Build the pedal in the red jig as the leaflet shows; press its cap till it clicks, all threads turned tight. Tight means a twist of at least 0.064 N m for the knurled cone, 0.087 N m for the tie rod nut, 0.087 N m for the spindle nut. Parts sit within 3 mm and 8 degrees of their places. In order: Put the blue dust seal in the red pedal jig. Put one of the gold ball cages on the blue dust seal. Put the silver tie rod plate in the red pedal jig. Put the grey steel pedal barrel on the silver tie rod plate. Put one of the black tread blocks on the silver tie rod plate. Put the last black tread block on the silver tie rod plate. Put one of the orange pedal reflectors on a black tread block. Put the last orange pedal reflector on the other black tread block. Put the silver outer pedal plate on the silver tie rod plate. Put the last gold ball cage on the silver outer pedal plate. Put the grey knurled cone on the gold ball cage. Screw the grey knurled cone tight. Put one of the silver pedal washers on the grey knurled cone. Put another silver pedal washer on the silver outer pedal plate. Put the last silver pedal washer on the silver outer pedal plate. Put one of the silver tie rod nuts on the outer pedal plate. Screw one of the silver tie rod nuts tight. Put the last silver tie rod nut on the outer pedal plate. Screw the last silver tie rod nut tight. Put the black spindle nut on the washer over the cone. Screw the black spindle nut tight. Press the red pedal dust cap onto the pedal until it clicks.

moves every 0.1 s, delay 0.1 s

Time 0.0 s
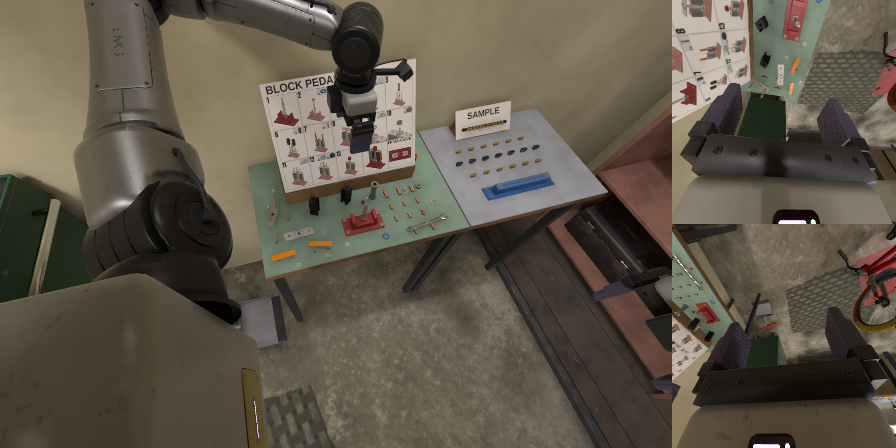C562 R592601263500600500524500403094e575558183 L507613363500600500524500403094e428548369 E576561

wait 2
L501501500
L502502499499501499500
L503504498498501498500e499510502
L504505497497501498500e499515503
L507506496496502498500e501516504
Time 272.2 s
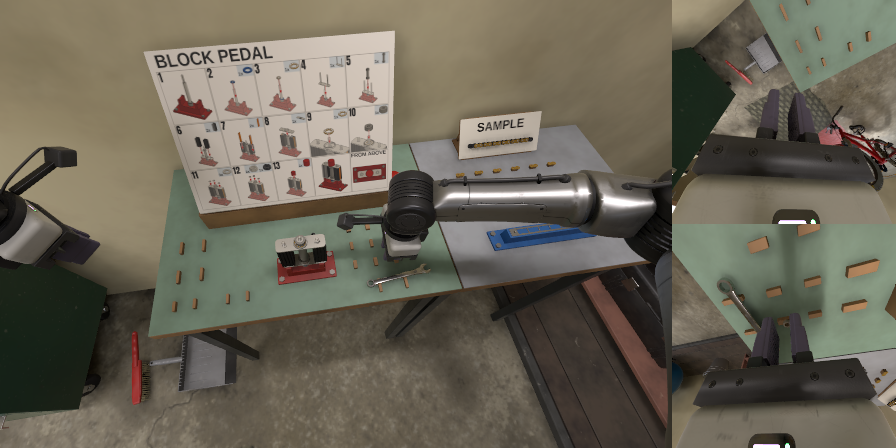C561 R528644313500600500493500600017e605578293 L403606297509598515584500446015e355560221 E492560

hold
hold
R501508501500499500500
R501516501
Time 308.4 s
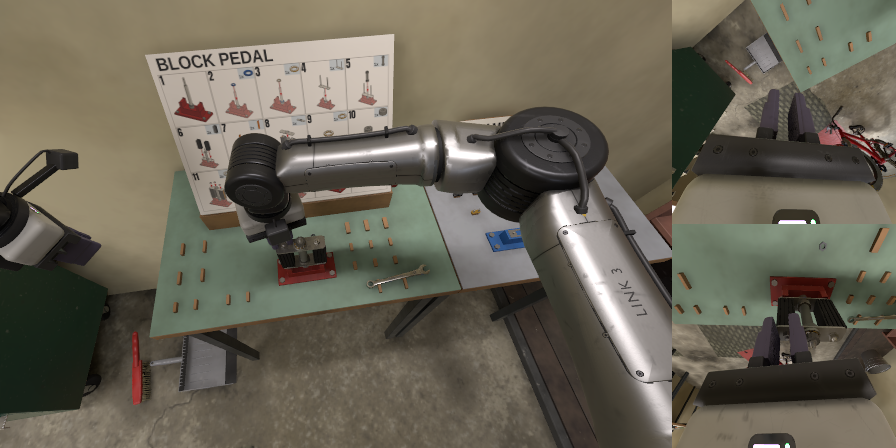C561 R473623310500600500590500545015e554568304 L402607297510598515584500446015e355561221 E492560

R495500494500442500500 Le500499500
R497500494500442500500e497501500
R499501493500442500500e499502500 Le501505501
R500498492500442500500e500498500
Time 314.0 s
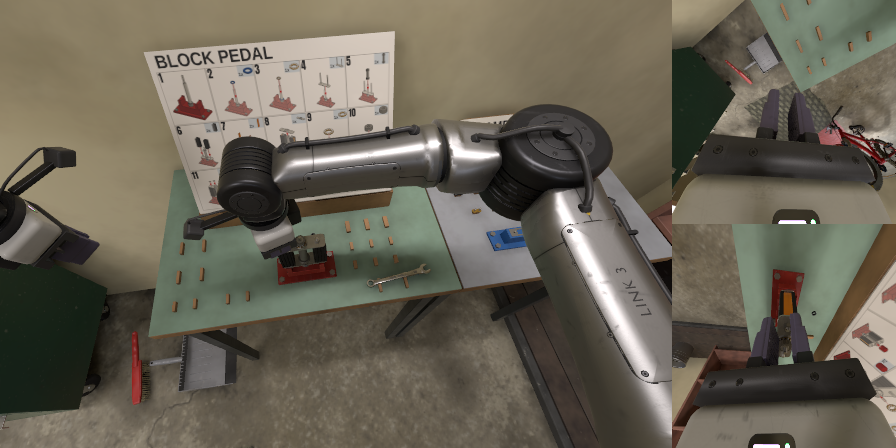C561 R473620305500600500454500589018e555567304 L402606297510598515584500446015e355560221 E492560

R500503500
R500506500
R500508500
R500507500500500500482
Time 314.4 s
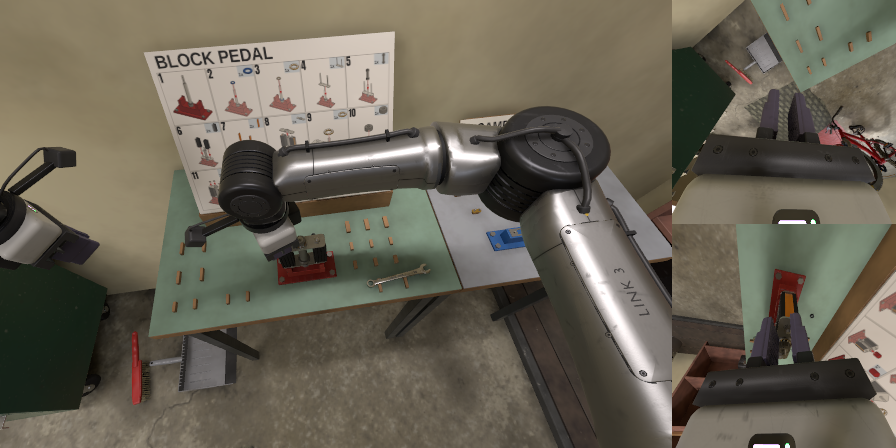C561 R473621305500600500449500586018e555568304 L402606297509598515584500446015e355560221 E492560

R500505500
hold
hold
hold
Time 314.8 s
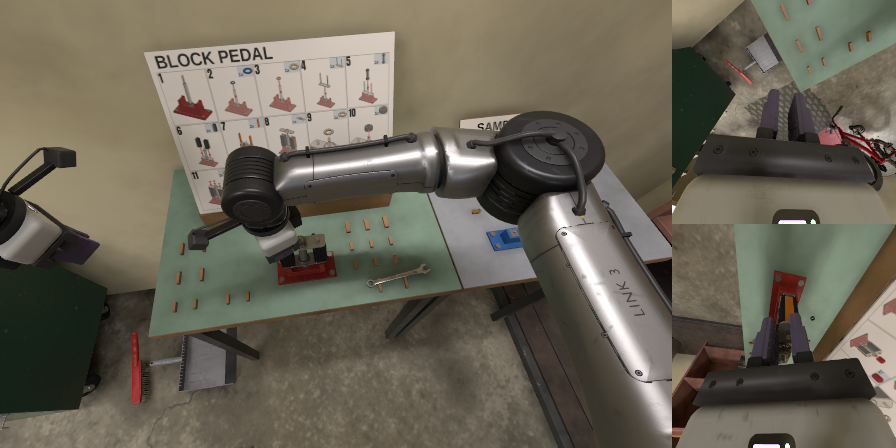C561 R473623305500600500449500586014e555569304 L402606297509598515584500446015e355560221 E492560

hold
hold
hold
R501500499499516499500
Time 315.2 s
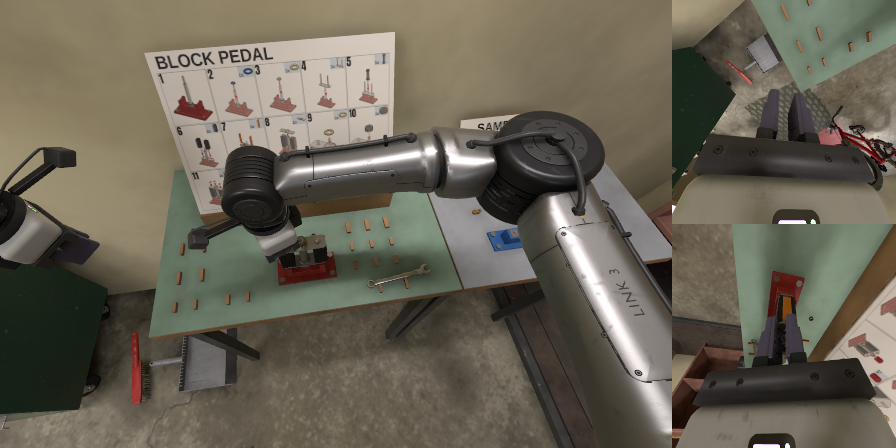C561 R473623305500600500449500586009e555569304 L402606297509598515584500446015e355561221 E492560

R500500500499529499500
R501500499499524499500
R502500498
R502500497
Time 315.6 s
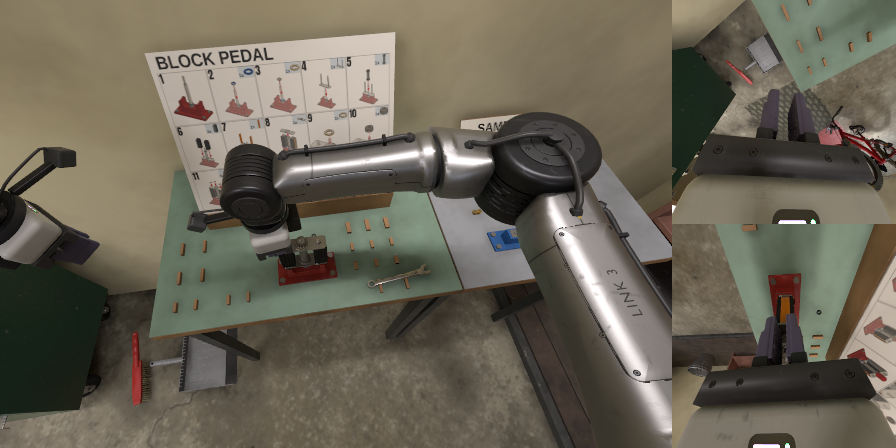C561 R473623306500600500474500597010e554570304 L402606298509598515584500446015e355561221 E492560

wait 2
R502500497499501499510
R502500497499501499507
hold
R501500499500501500500
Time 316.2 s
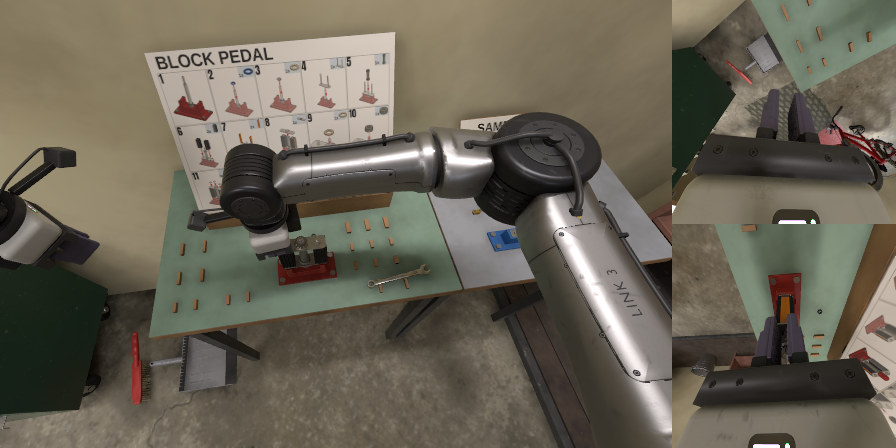C561 R473623306500600500475500597016e554570304 L402606297509598515584500446015e355561221 E492560

R500494500
R500486500
R500476500e501483499
R501470502
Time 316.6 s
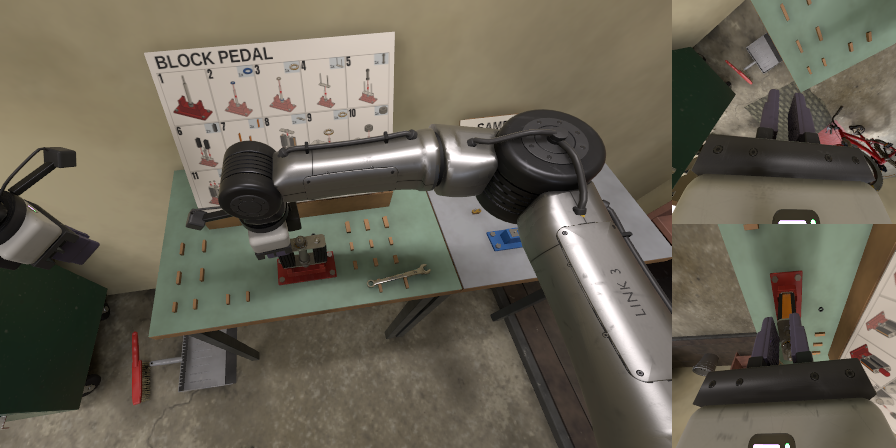C561 R473620305500600500476500597017e555568304 L402606297509598515584500446015e355561221 E492560

R506475508500504500500
R513492518500510500500
R519512526500515500503
R522527530500518500500
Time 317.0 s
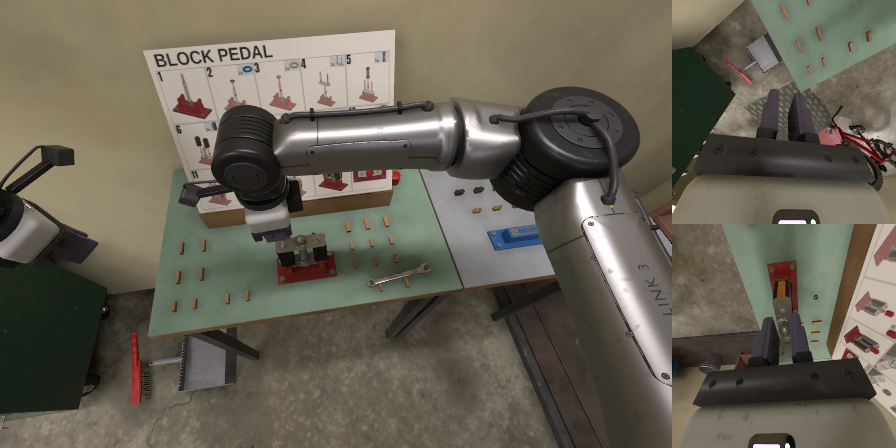C561 R476611309500600500482500598017e557562304 L402605297509598515584500446015e355560221 E492560

R522536530500518500500
R521538529500517500500
R518537524500514500500e510518500
R513536517500510500500
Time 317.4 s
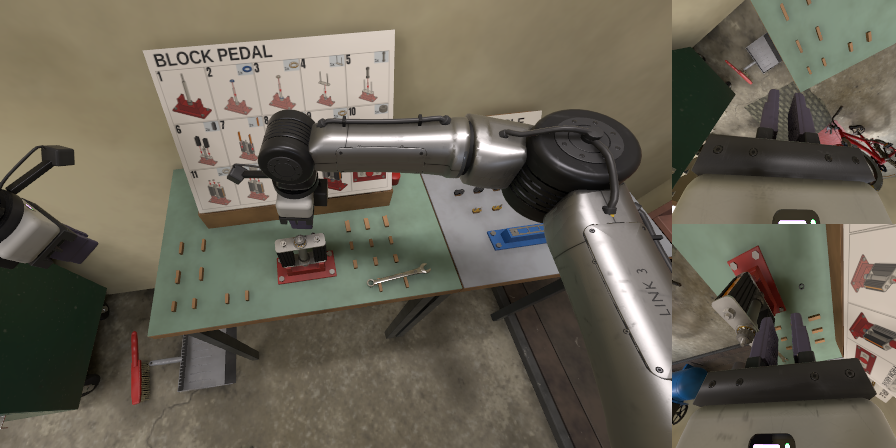C561 R485624321500600499507501600020e564570304 L402605297510598515584500446015e355560221 E492560

R508535511500506500500
R504536505500503500500
R501531501
R500525499
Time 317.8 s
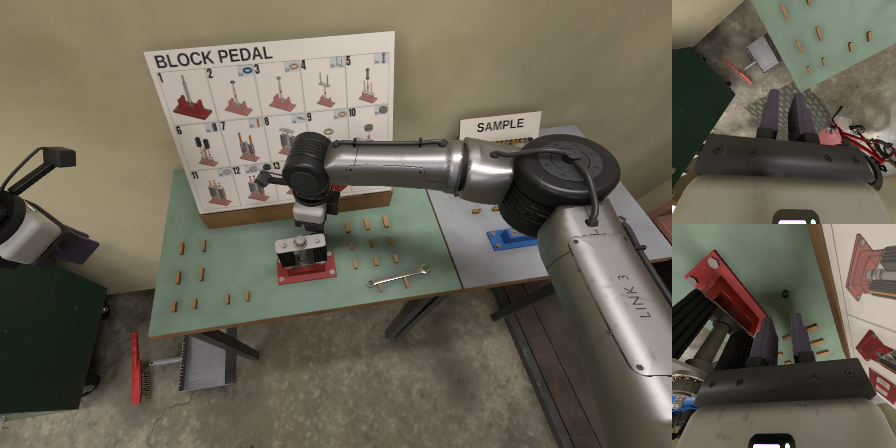C561 R489640326500600499518501598020e566578304 L402606297509598515584500446015e355560221 E492560

R500515500
R500507500
hold
hold
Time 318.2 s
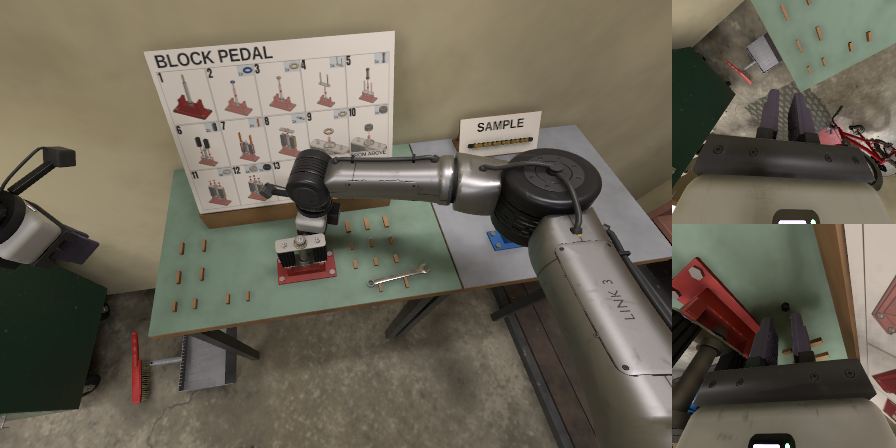C561 R489647326500600499518501598020e565583304 L402606297509598515584500446015e355560221 E492560

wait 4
R500507502
R499515503
R499518502e495507499
R499514501
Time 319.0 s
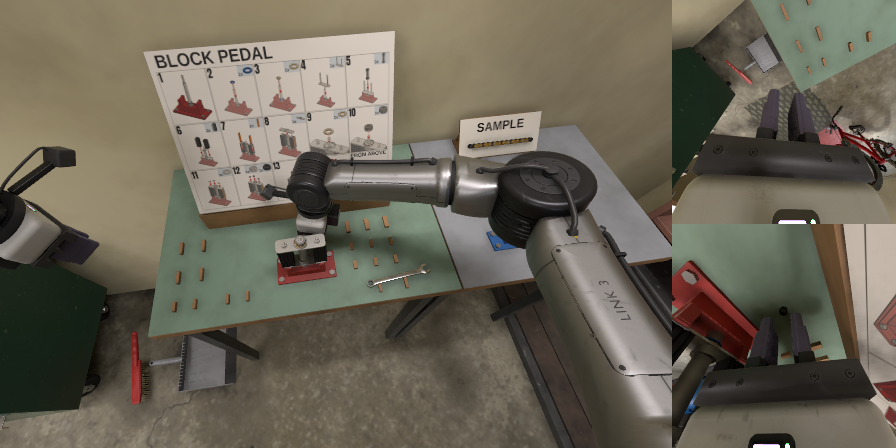C561 R488650327500600499518501598020e564585303 L402606297510598515584500446015e355560221 E492560

R500508501
hold
hold
R500500500501500499494
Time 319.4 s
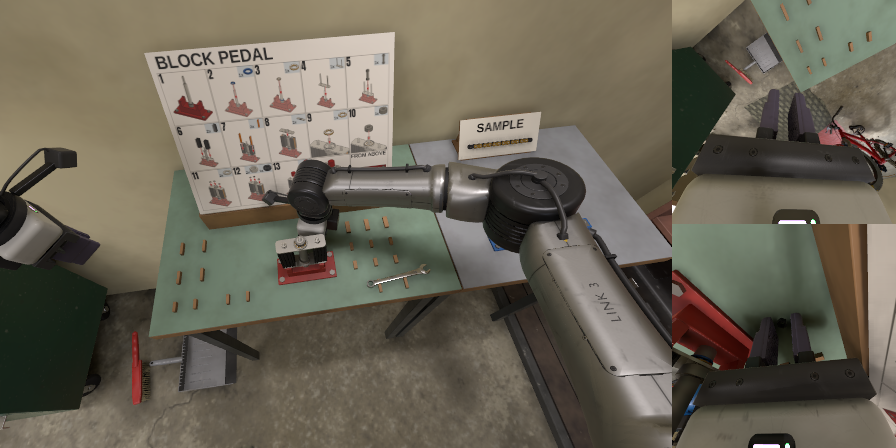C561 R488654327500600499517501598020e563586303 L402606297509598515584500446015e355561221 E492560

hold
R500500500500500500500
R500500500
hold
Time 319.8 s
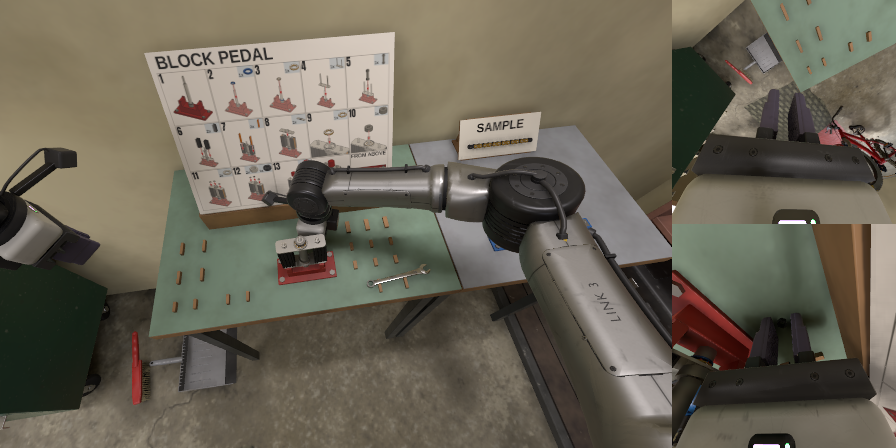C561 R488654327501600500517500598018e563586303 L402606297509598515584500446015e355561221 E492560

R500500500500500500495
hold
R500500500500500500497
hold
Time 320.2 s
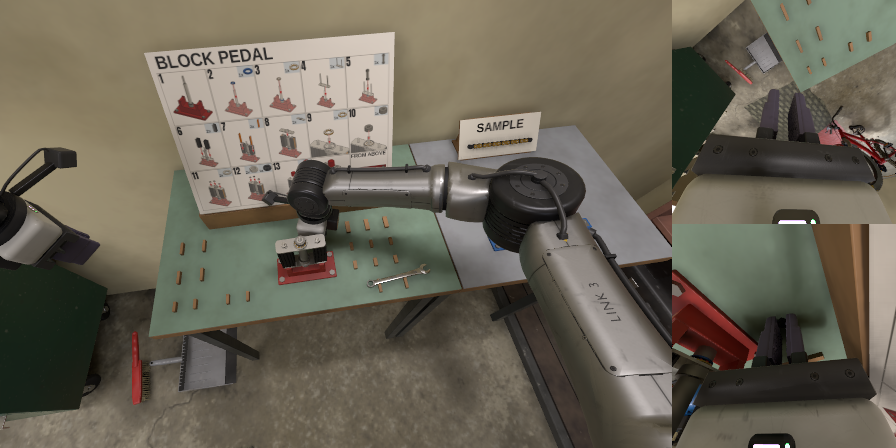C561 R488654327500600500518500598010e563586303 L402606297509598515584500446015e355561221 E492560

hold
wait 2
R500489500
R500478500
R499469500500499500500
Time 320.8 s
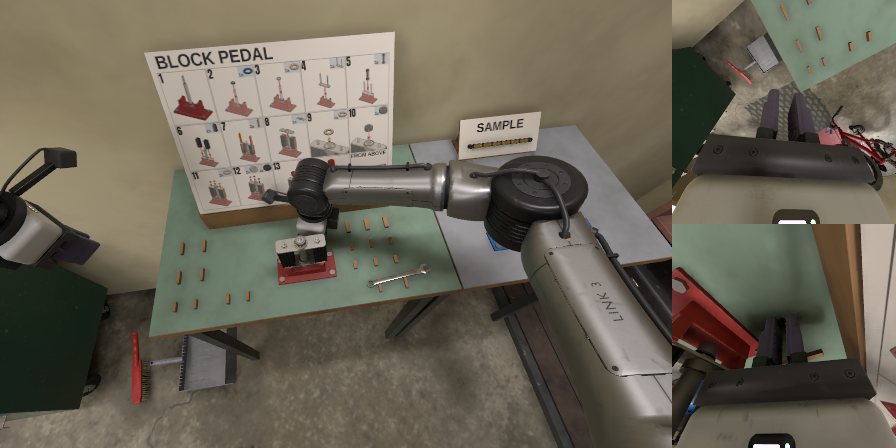C561 R488651327500600500518500598009e563586303 L402606297509598515584500446015e355561221 E492560

R500466499500496500500
R499463498500486500500
R499465495500475500500e504478501
R498470493500463500500e502479501
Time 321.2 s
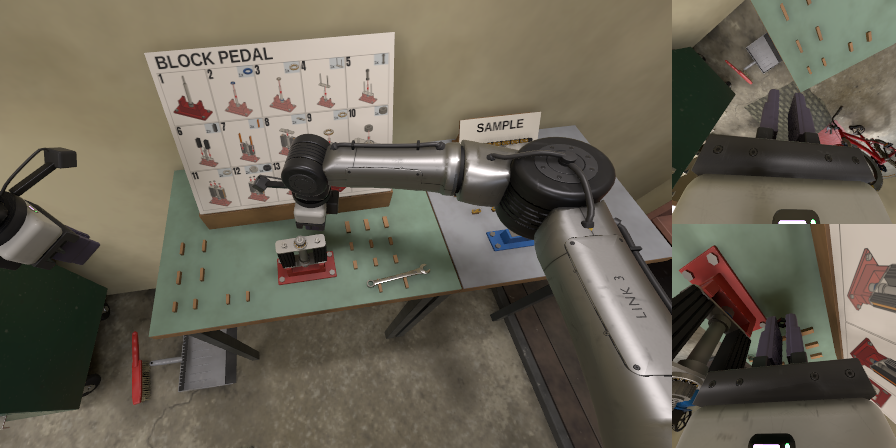C561 R488637327500600500504500600009e565579304 L402606297510598515584500446015e355561221 E492560

R498477491500455500500e501484501
R497482490499451500500
R496481489499450500500
R495482489500450500500
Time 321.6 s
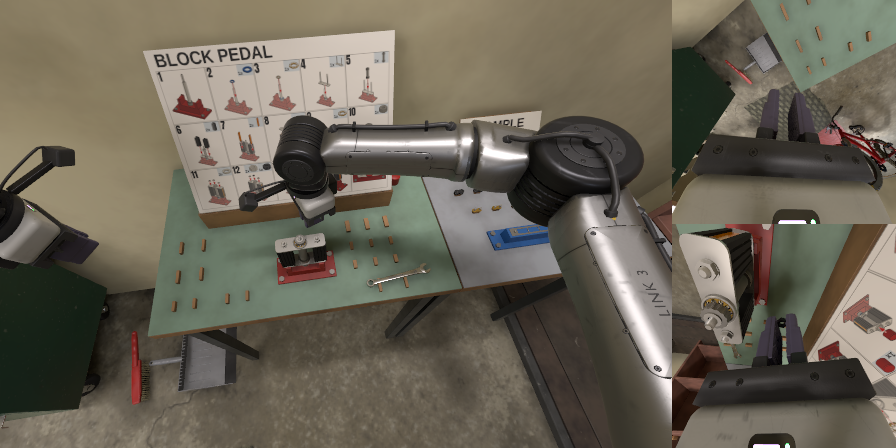C561 R487627323500600499443500582009e566571304 L402606297510598515584500446015e355560221 E492560

R494481489500450500500e496488500
R494482488500450500500
R494483487500451500500
R495483487500451500500
